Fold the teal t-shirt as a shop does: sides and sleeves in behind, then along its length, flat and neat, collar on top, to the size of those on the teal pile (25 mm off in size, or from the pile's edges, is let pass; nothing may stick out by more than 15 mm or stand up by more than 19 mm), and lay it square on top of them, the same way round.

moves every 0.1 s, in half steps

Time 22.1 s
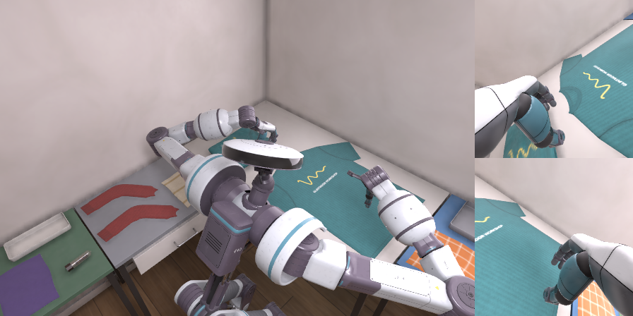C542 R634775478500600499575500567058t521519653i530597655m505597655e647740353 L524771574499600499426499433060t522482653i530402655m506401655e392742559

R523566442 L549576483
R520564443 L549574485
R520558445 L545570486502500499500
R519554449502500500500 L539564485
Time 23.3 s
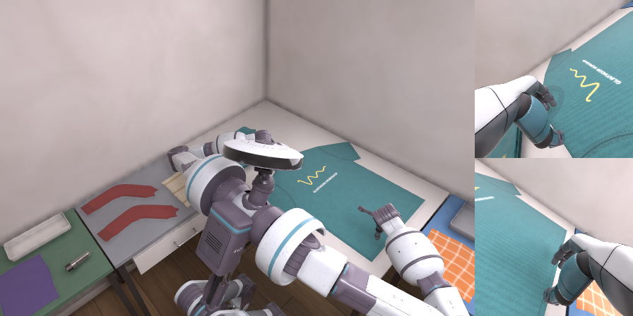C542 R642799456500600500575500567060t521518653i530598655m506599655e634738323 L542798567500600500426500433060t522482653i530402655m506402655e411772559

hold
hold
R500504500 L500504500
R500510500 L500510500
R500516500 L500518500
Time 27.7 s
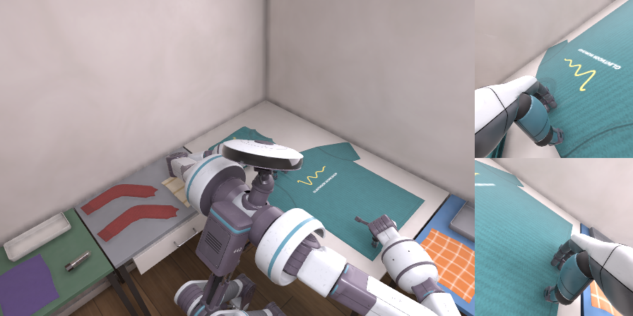C542 R642814456500600501574499567050t521522653i530593655m506592654e633744323 L542815567500600500426500433050t521478654i530407655m506409654e409778555

Rt500504500i500495500m500495500 Lt500495500i500505500m500505500
Rt500504500i500495500m500495500 Lt500496500i500506500m500505500
Rt500504500i500495500m500495500 Lt500496500i500506500m500505500
Rt500505500i500495500m500495500 Lt500495500i500506500m500505500
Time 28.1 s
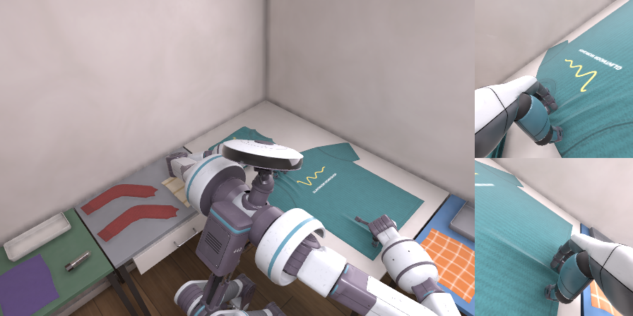C542 R642814456500600501574499567042t521525653i530588655m506586654e633744323 L542815567500600500426500433040t521474653i530413655m506415654e408778555

Rt500505500i500495500m500495500 Lt500495500i500506500m500505500
Rt500505500i500495500m500495500 Lt500495500i500506500m500505500
Rt500505500i500494500m500495500 Lt500494500i500507500m500505500
Rt500505500i500494500m500495500 Lt500494500i500507500m500505500
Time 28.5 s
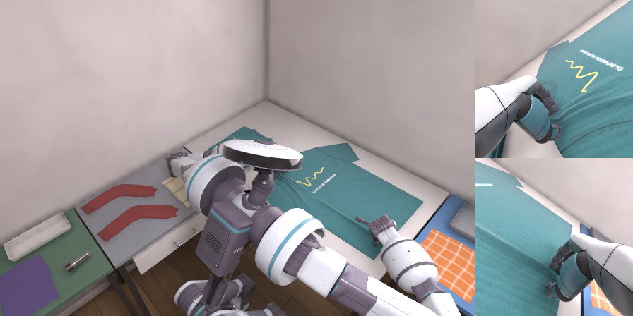C542 R642814456500600501574499567032t521530654i530583655m506581655e633744323 L542815567500600500426500433030t522470654i530419655m506421655e408778555

Rt500506500i500494500m500495500 L500508500t500494500i500507500m500505500
Rt500506500i500494500m500495500 Lt500494500i500508500m500505500
Rt500506500i500494500m500495500 Lt500494500i500508499m500505500
Rt500506500i500494500m500495500 Lt500493500i500509499m500505500
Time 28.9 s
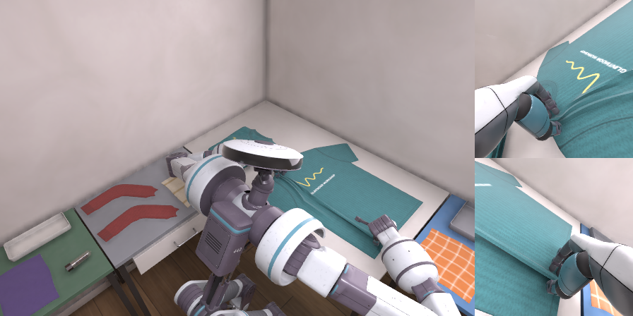C542 R642814456500600501574499567019t522536654i530576655m506575655e633744323 L542815567500600501426501433016t522464654i530427656m506427655e408778554

Rt500506500i500493500m500494500 Lt500493499i500508499m500505500
Rt500507500i500493500m500494500 Lt500492499i500507499m500505499
Rt500507499i500492499m500494499 Lt500493499i500507499m500506499
Rt500507499i500492499m500494499 Lt500499500i500503500m500505500
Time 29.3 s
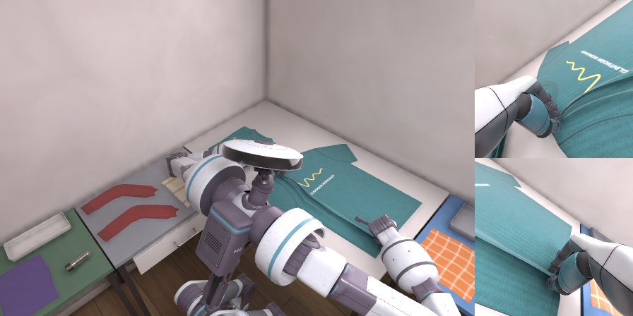C542 R642814456500600501574499567005t522542654i530568655m506568655e633744323 L542815567500600500426500433006t522459654i530434655m506433654e408778555

Rt500507499i500493499m500494499 Li499501499m500505500
Ri500499500m500495500 Lm500506499
Rt500502499i500498499m500498500 Lt500493498i500506498m500501498
Rt500507498i500494498m500498499 Lt500489497i500509498m500501498
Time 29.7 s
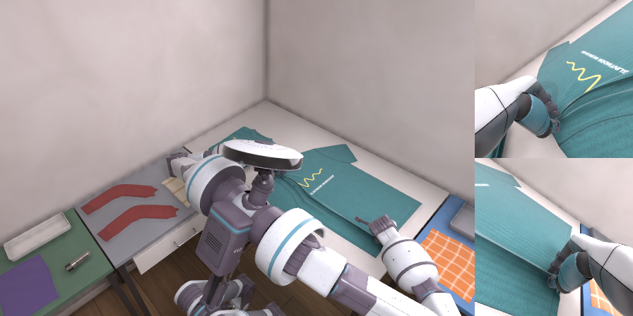C542 R642814456500600501574499567001t522544654i530566655m506564655e633744323 L542815567500600500426500433004t522459654i530434655m506436655e408778555

Rt500511497i499491497m500497498 Lt500488497m500502498
Rt500512497i499491497 Li499508497
hold
hold
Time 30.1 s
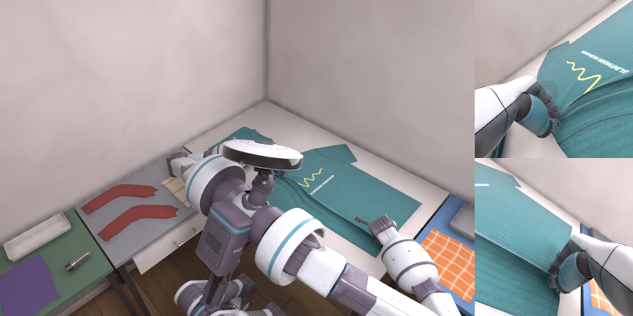C542 R642814456500600501574499567000t522545654i530565655m506564655e633744323 L542815567500600500426500433003t522459654i530436655m506435654e408778555

R500506498t501513496i500490496m500496498 L500506500t501486496i500509496
Rt502521493i499484494m500494497 L500504500t502478493i499515494m501506497
R500506500t503528489i499480492m501492496 Lt503472490i499519492m501509496
Lt503472490
R502502500t503528489m501493496 L501500502
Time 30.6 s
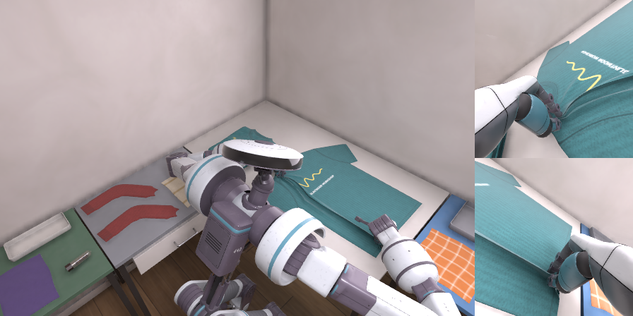C542 R642814456500600500574500567000t522546654i531564655m506562654e633744323 L542815567500600500426500433001t523458654i536438654m506435655e408778555

R502496500 L501496502t501471489
R503488503 L503486505
R507478506 L505476505
R508468508 L509470506
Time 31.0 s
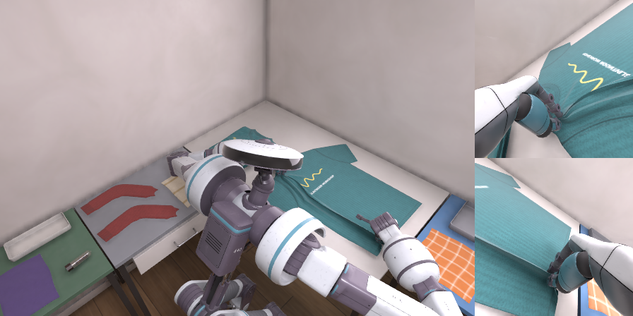C542 R643811456500600500574500567000t522546654i532564655m506562653e633743323 L543812568500600500426500433001t523458654i536439654m506435655e409777555

R508464508 L509466506
R510462509 L510462509
R510462509 L510460509
R510462509e507486506 L508462508
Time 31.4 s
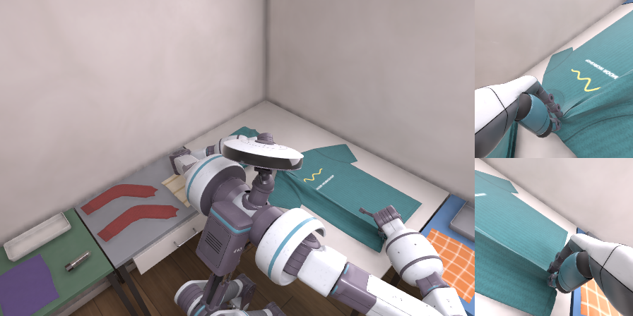C542 R645803458500600500574500567000t522546654i532564655m506562653e634742325 L545804570500600500426500433001t523458654i536439654m506435655e413776558

R508464508 L508464508
R509468506 L506468508
R507474506 L507472506
R505480505 L505480503
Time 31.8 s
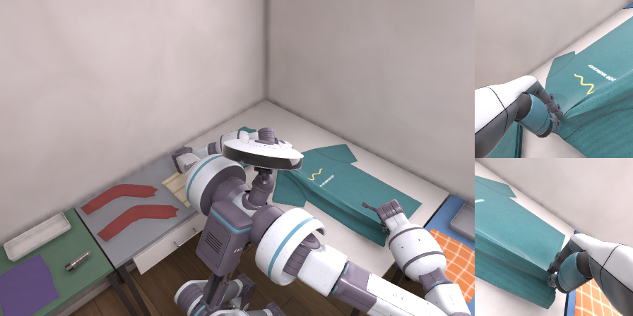C542 R647796460500600500574500567000t522546654i532564655m506562653e635740326 L547797571500600500426500433001t523458654i536439654m506435655e416775560

R503486503 L503486503
L501494502
hold
hold
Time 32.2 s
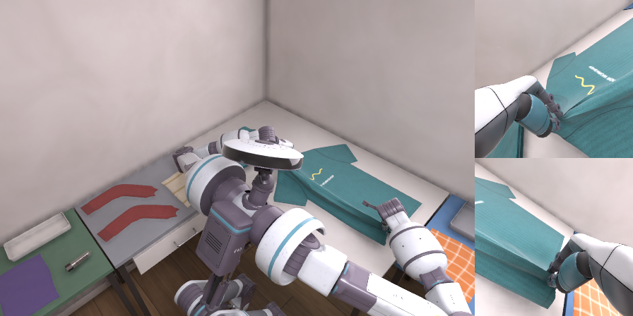C542 R647795460500600500574500567000t522546654i532564655m506562653e636739326 L547796571500600500426500433001t523458654i536439654m506435655e417775561

hold
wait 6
R501498502 L501498502
R503496503 L503494503
R507492506 L505490505
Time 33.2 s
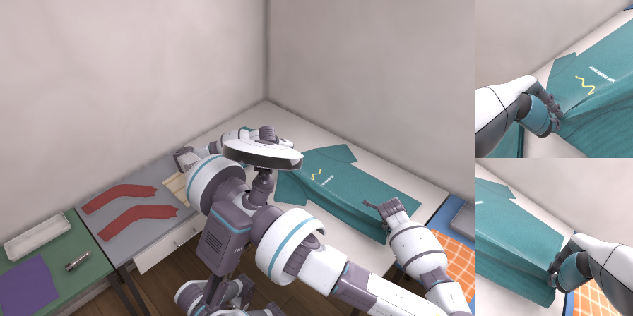C542 R647795460500600500574500567000t522546654i532564655m506562653e636739327 L548795572500600500426500433001t523458654i536439654m506435655e418775561

R508488508 L508488508
R512482511 L512484511
R516480512 L514482512
R519476515 L517478515
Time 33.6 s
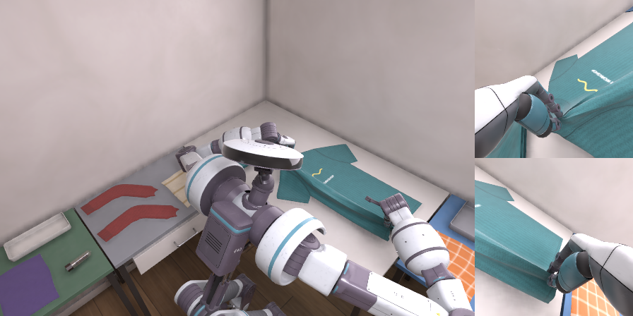C542 R650791463500600500574500567000t522546654i532563655m506562653e637739329 L550792574500600500426500433001t523458654i536439654m506435655e421775562

R518474517 L518474517
R522472520 L520470519
R524470520 L522470520e531492516
R526468521 L525468523
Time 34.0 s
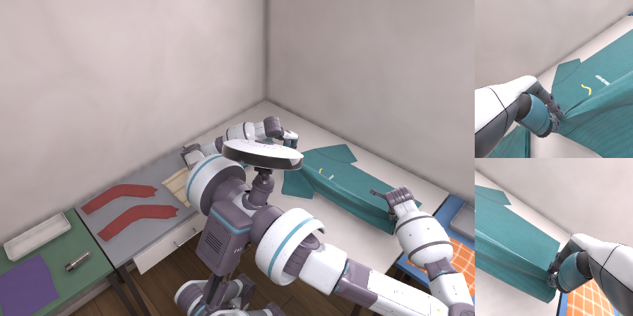C542 R654786466500600500574500567000t522546654i532563655m506562653e639740333 L554787577500600500426500433001t523458654i536439654m506435655e428775565

R525464523 L525464525
R527462525500500498500e514494528 L525462523
R529462524e514490528 L527462525
R529462526 L529460526500500498500
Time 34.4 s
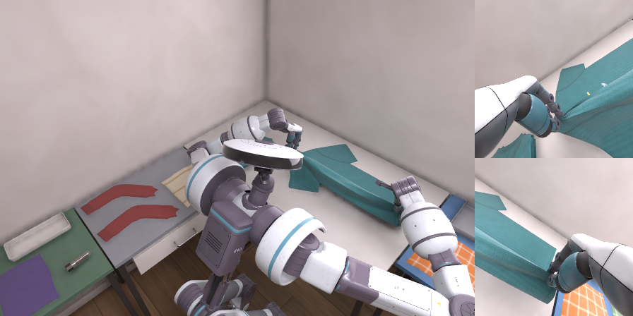C542 R660777472500600500574500567000t522546654i532563655m506562653e642739338 L560778583500600500426500433001t523458654i536439654m506435655e436773568

R529462526 L529460526
R529460526 L529460526
R529462526 L527462525
R529462526 L527462525
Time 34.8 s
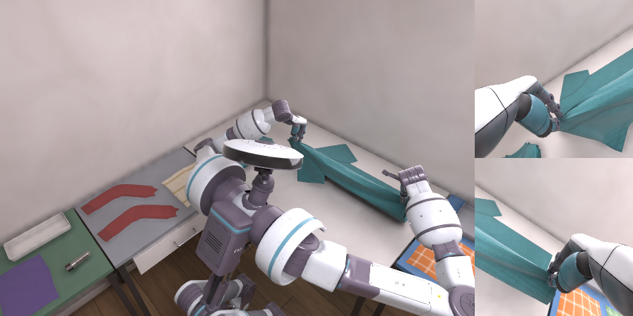C542 R666769477500600500574500567000t522546654i532563655m506562653e645738345 L566770589500600500426500433001t523458654i536439654m506435655e445772571

R527462525 L527462525
R527462523 L527462525
R525464523 L525464523
R525466523 L523466522
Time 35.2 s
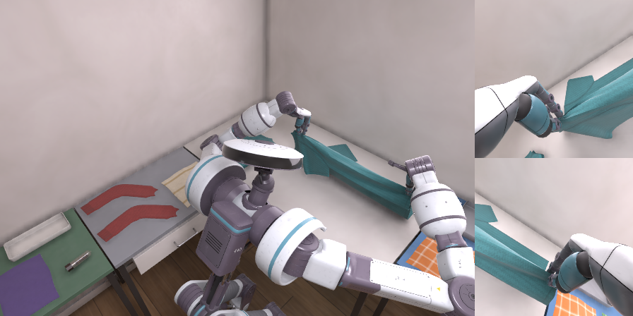C542 R672762482500600501574500567000t522546654i532563655m506562653e647737352 L572762594500600500426500433001t523458654i536439654m506435655e454769574

R524468520 L524468520
R522470518e508486525 L522470520
R520472517500502498500e508484525 L520472519
R517474516 L517474516
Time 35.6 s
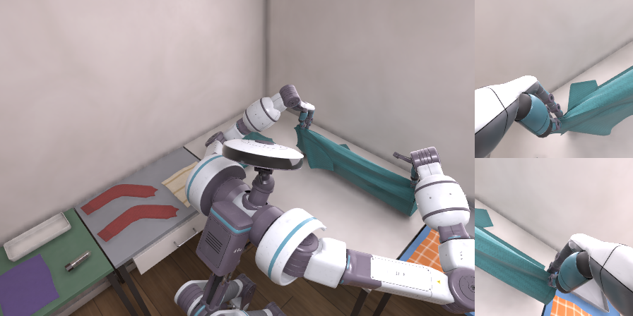C542 R677756486500600500574500567000t522546654i532563655m506562653e649735358 L577756598500600500426500433001t523458654i536439654m506435655e461766575

R515478514 L515476514
R514482512 L512482511
R510486509 L510486509
R507490506 L507490506
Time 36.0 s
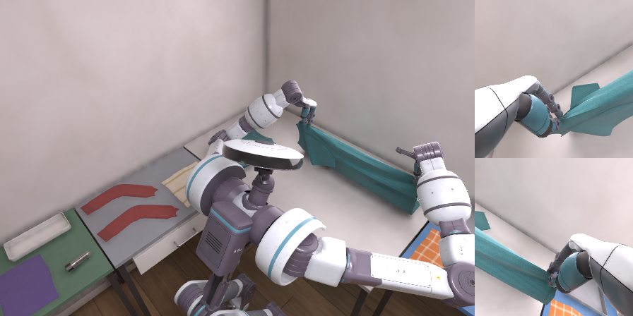C542 R679752489500600500575499567000t522546654i532563655m506562653e650734362 L579753600500600500426500433001t523458654i536439654m506435655e465763576

R505492503 L503492503
L501496502
hold
hold
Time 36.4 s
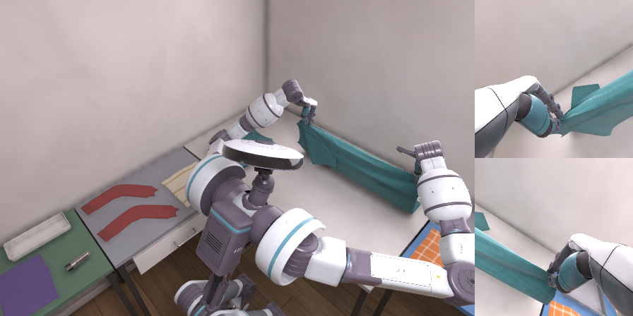C542 R680752489501600501575499567000t522546654i532563655m506562653e650733362 L580752601500600500426501433001t523458654i536439654m506435655e466763576

hold
R500500500
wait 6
R498502500 L498504500
R499506498500500498500 L498508500502500499500
R497512497503500497500 L497512497503500495500
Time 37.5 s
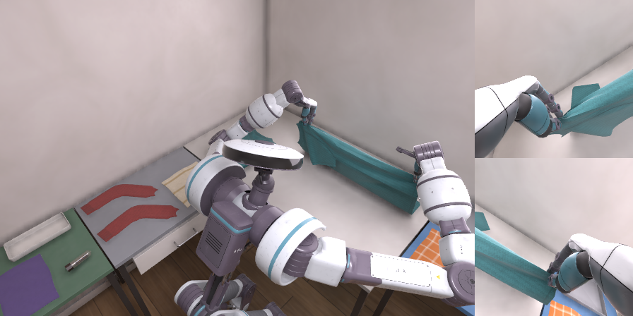C542 R680752489501600501575499567000t522546654i532563655m506561653e650734362 L579753601501600501426501433001t523458654i536439654m506435655e466763576

R495516495505500495500 L495516495506500493500
R493520494508500492500 L493522494506500493500
R492524492509498490500 L491524494508500492500
R488528491509498490500 L490526491509500490500
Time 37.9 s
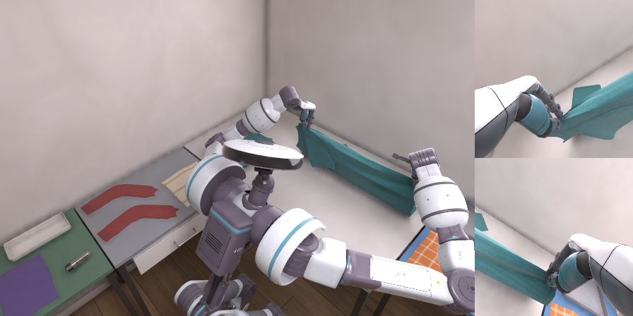C542 R679756488507600506574491567000t522546654i532563655m506562653e649736357 L578757600506600506426508433001t523458654i536439654m506435655e460767575

R486528488511500490500 L487528486509500488500
R485528486511500490500 L485528486509500490500m500510495
R483526484509500490500 L483526485511500490500i492515493e448514487
R482522483509500490500 L482520483509500490500
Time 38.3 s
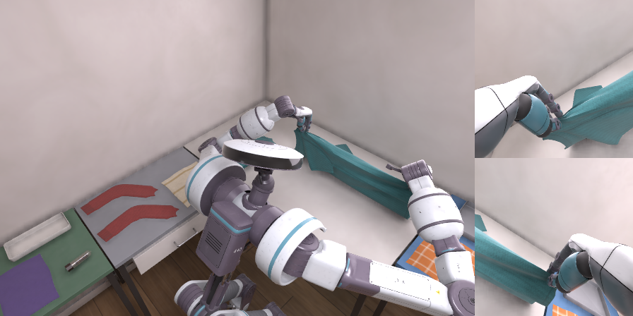C542 R676762486514598512573481566000t522546654i532564655m506562653e646739349 L576763597514598513427519434001t521458654i533438655m505435655e450772572

R478520480508500492500 L478520480509502490500i496517492
R475518477508500492500 L475520477508502492500i502519492
R473516475508500492500 L473518477508500492500
R471518474508500492500 L473516477506500491500i494516493
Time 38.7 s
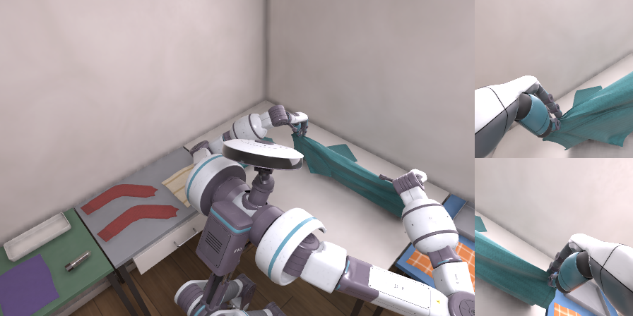C542 R671766481521596518572472564000t522546654i532564655m506562653e642740340 L571766593520596519428528436001t521458654i534438655m505436655e439774568

R473518475508500494500e483494461 L473518477506500491500t503470489i495517492
R475518477508500494500 L475520477506500493500
R475520477506500493500 L477522478508500494500
R477524478506500493500 L476522480508500494500i497518492
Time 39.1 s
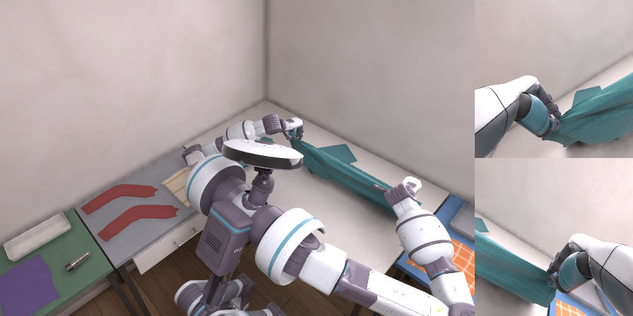C542 R666769477526594523570465562000t522546654i532564655m506562653e639739332 L566770588526594524430535438001t520458654i531438655m505436655e428776564

R478524480506498493500 L478524480506500493500
R478524480506500493500 L478526480506500493500
R478526480506500493500 L478526480506500493500
R478528480506500493500 L478528480506500493500
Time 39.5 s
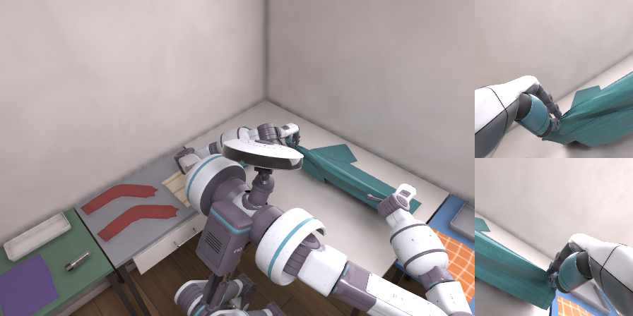C542 R661774473531591527568459561000t522546654i532564655m506562653e635740326 L561775584531591528432541439000t521458654i533438655m505436655e418778560

R478528480506500493500 L480526481506500493500
R478528482508500494500 L480528483506500493500
R480528481508500494500 L480528483508500494500
R480528481506500493500 L480528483508500494500
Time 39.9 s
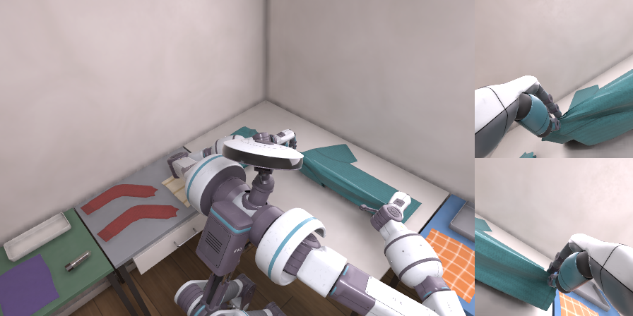C542 R657780469535588532565452559000t522546654i532564655m506562653e632740320 L557781581536588532434548441000t521457654i533438655m505436655e410779554

R482526481506500493500 L480528481506500493500e462506472
R483524485506500493500 L483526485506500493500
R484522488505500495500 L484524488505500495500
R486520488503500495500 L488520489505500495500
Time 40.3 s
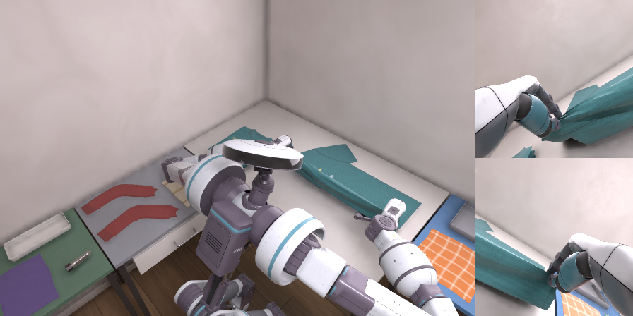C542 R654785466539585536563447557000t522546654i532564655m506562653e629740317 L553786577540585535437553444000t521457654i533438655m505436655e403781548

R490516489503500497500 L490516489
R492514492503500497500 L494514492503498497500
R495508495 L495508497
R497506497
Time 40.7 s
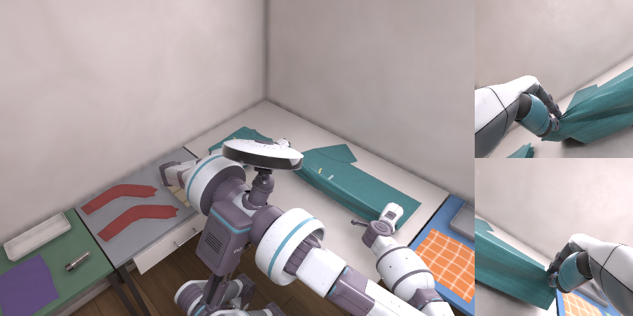C542 R652788464541583537562444556000t522546654i532564655m506562653e628741315 L552789576542583537439556444000t521457654i533438655m505435655e400784544

hold
hold
hold
hold
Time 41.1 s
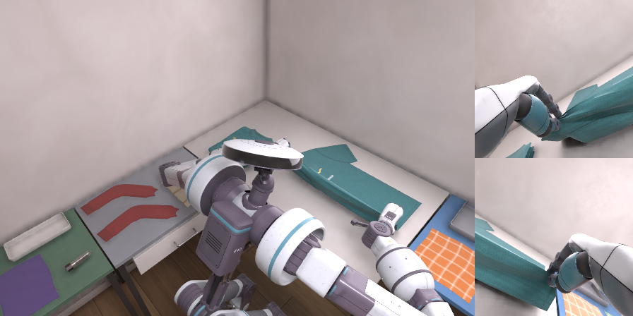C542 R652788464541583537562444556000t522546654i532564655m506562653e628741315 L552789576541583538439556444000t521457654i533438655m505435655e400784544

hold
hold
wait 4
Le496488507
Le490462522
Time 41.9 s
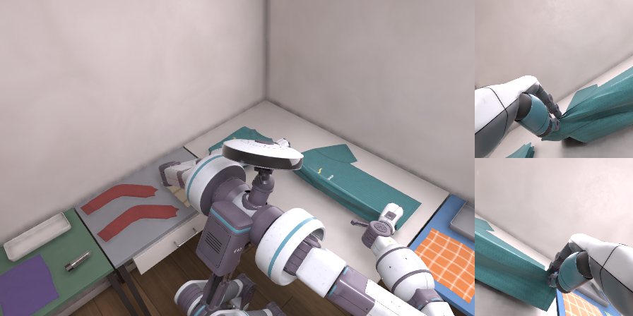C542 R652788464541583537562444556000t522546654i532564655m506562653e628741315 L552789576541583537439556444000t521457654i533438655m505435655e400783545

L500500500e487440534
Le488432538
Le491432537
Le494436533
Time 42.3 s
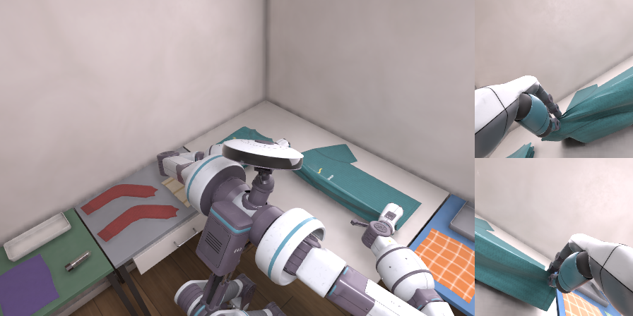C542 R652788464541583537562444556000t522546654i532564655m506562653e628741315 L552789576542583538439556444000t521457654i533438655m505435655e398770552

Le496436532
Le497440528
Le500444525
Le503452521
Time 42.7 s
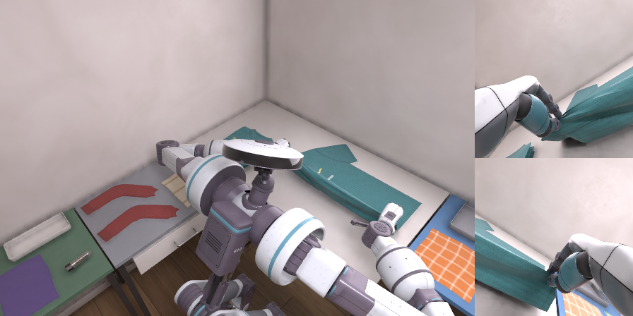C542 R652788464542583537562444556000t522546654i532564655m506562653e628741315 L552789576542583538439556444000t521457654i533438655m505435655e398758558

L498500501e501454519
Le502456517
Le502460515
hold
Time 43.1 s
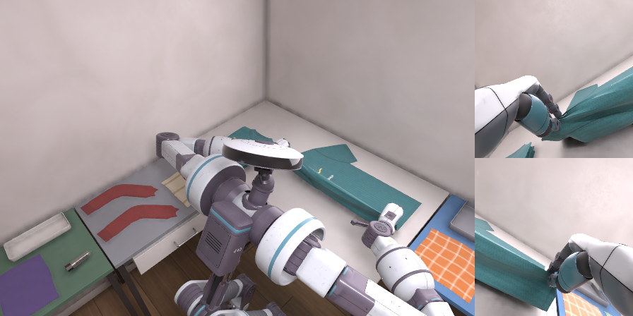C542 R652788464542583537562444556000t522546654i532564655m506562653e628741315 L552789576542583538438556445000t521457654i533438655m505435655e399749561

hold
hold
hold
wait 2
R500502500 L498502500
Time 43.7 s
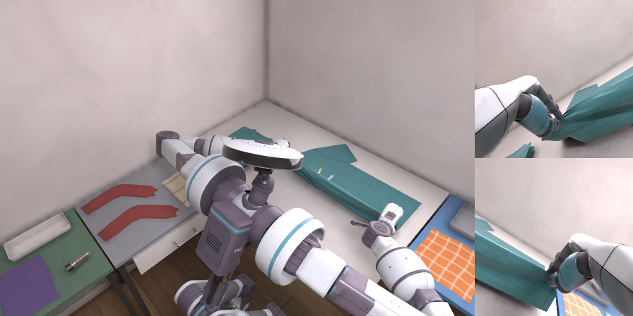C542 R652788464541583537562444556000t522546654i532564655m506562653e628741315 L552789576542583537438556444000t521457654i533438655m505435655e399748562

R499504498502500499500 L498504500502500499500
R495508497 L497506497
R493510494502500499500 L495510495502500499500
R493512494503500497500 L492512492503500497500
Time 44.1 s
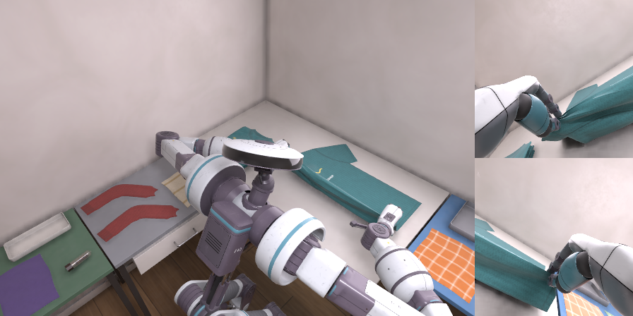C542 R651789463542582538561443555000t522546654i532564655m506562653e628741315 L551790575542582538439557445000t521457654i533438655m505435655e398749561

R492514492 L490514491
R490516489503500497500 L490518491503500497500
R488518489503500497500 L488518489503500497500
R486520488503500497500 L486520488503500497500e493494496
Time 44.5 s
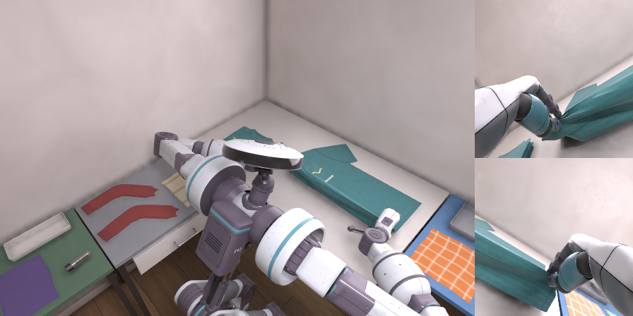C542 R649793461544580540560440554000t522546654i532564655m506562653e626742313 L549793573544580540440560446000t521457654i533438655m505435655e396748560

R486520488503500497500e497498495 L486518488503500497500e493492496
R487520486503500497500 L486520488503500497500
R487516486503500497500 L487520486503500497500
R485518486503500497500 L487518486503500497500
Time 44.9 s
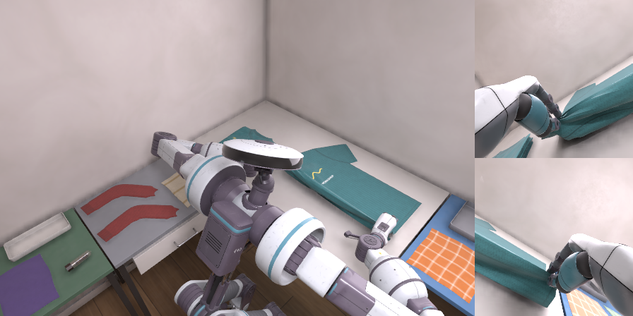C542 R646796459546578542558438552000t522546654i532564655m506562653e625741312 L546797571547578542442562448000t521457654i533437655m505435655e394748559

R485518486503500497500 L485516486503500497500
R485520486 L484518488502500499500
R484518488500500498500 L484520488502500499500
R484518488 L486520488
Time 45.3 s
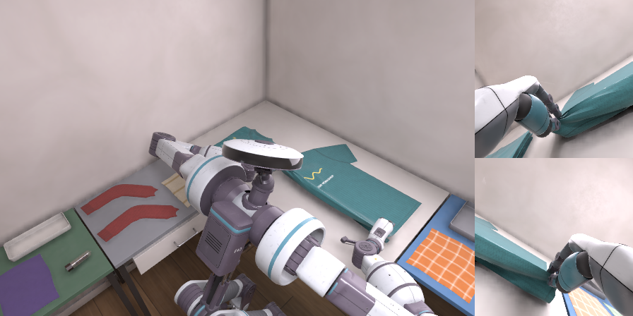C542 R643800456548577543557436551000t522546653i532564655m506562653e624742311 L543801568548577543443564449000t521457654i533437655m505435655e393747558

R486520488 L486520488
R487520486 L486520488
R487522486 L487520486
R485520486 L487520486
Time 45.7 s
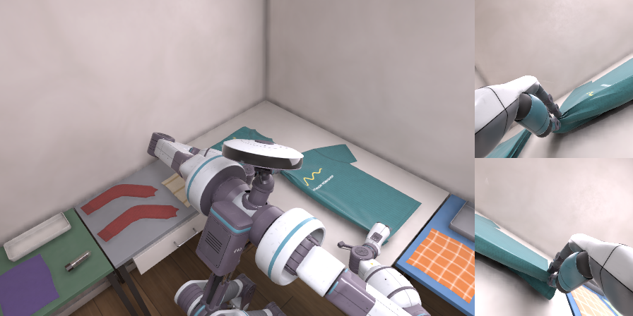C542 R640804453548576543557436551000t522546653i532564655m506562653e623743310 L540805565548576543443565449000t521457654i533437655m505435655e391747557

R484520488 L485520486
R485516486 L483518487
R485514486 L483516485
R485512486 L485512486
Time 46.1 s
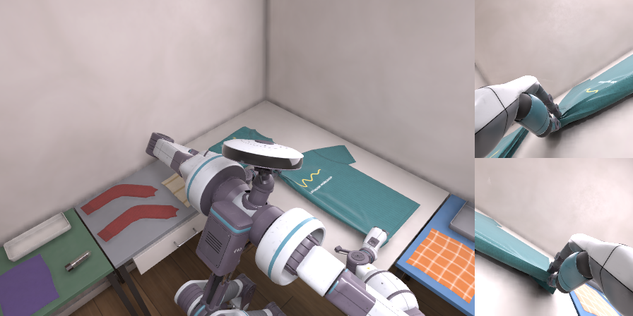C542 R637808451548576543557436551000t522546653i532564655m506562653e622743309 L537809562548576543443565449000t521457654i533437655m505435655e390747556

R485510486 L486510488
R488508489 L488508491
R490506491 L490506491
R491504494 L492504492
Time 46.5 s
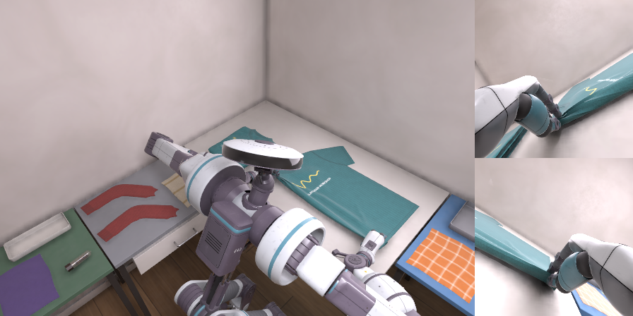C542 R634810448548577543557436551000t522546653i532564655m506562653e622743308 L534810560548576543443565449000t521457654i533437655m505435655e389746556

R495504495 L493504494
L497502497
R500500498
hold
hold
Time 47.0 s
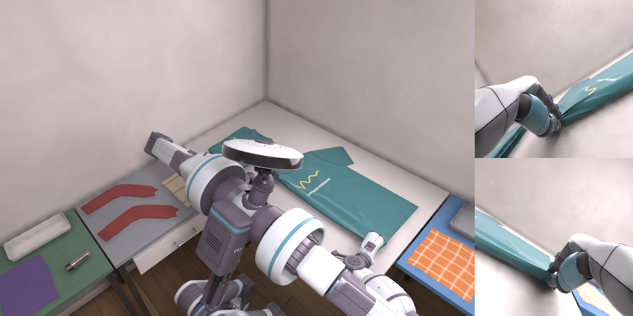C542 R634810448548577543557436551000t522546653i532564655m506562653e621742307 L534811559548576543443565449000t521457654i533437655m505435655e389745555

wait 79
Rt502526490i497482492m500495497 Lt503473490i496517493m501508496
R500498500t501512495i498498498m500505500 L500498500t502486495i497504497m501498498
R500496500500500502500t499491499i499515500m499520502 L500496500500500502500t501506499i499486500m501488499
R500496500497500503500t499479500i499520499m500526502 L500496500497500503500t501518500i499476500m501474501
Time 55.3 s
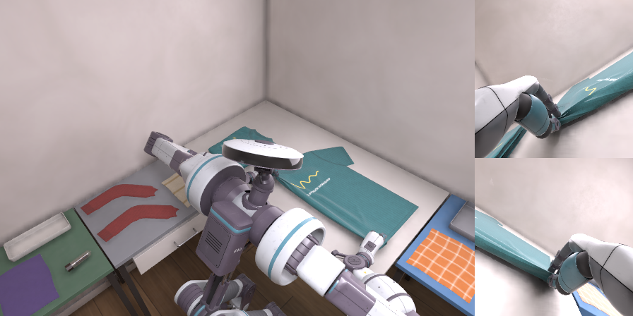C542 R634810448547577543557436552009t522544652i530572655m506575655e621742307 L534810559547577543443564449009t521458652i531432655m506427654e389745556

R500496500t500475501i499523499m500519500 L500496500t501520500i498474499m500478500
R500496500t500485501m500511500 L500496500498500501500t500513500i498483499m500487500
R500496500500500502500t500496500i500507500m500505500 L500496500t500504500i499492500
L500496500500500502500
